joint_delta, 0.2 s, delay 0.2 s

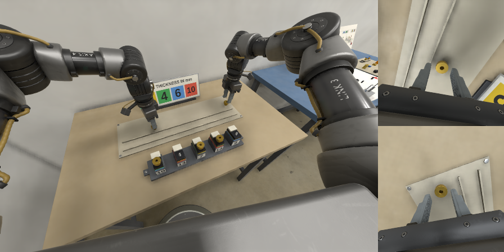R joints 108 20 -135 59 -64 34 -145, 663 -330 904, 0 0 -100, -100 -10 0, 42. L joints 107 10 -112 90 -70 16 102, 546 92 904, 0 0 -100, 92 38 0, 42. Torso joints 671. Base. Head -10 50. Camera 126 -13 1362, 63 -11 -77, -17 -99 0

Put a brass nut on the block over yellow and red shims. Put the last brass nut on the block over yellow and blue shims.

R499502501502501497502500 L498499499498501498497500 B500500500 E499500
